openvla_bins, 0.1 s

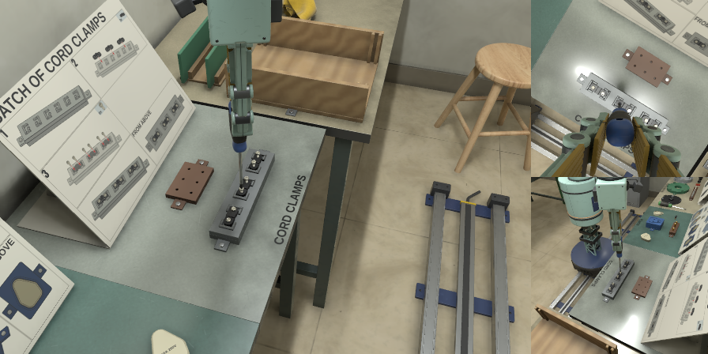R -40 -102 816, 0 70 72, -12 -71 69, 32. Camera 726, 0 -70 -71

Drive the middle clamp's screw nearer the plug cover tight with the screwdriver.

128 129 128 128 150 151 0
